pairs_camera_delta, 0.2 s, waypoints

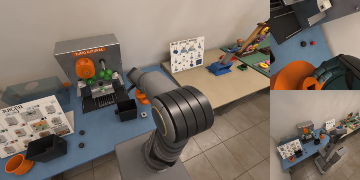R 41 0 687, 44 63 64, -27 -59 76, 33, tips 14 17 104, 19 62 105, 4 62 105. Base. Camera 784, 0 -64 -77

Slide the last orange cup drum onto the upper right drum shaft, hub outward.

position x=-21 y=+8 z=-26 rotation rx=-0.5 ry=-6.5 rz=-18.0 grip=-15 thumb thumb_x=+2 thumb_y=+26 thumb_z=-8 index index_x=-1 index_y=-18 index_z=-5 middle middle_x=+0 middle_y=-8 middle_z=-3 | base forward=+0 left=+0 turn_left=+0.0
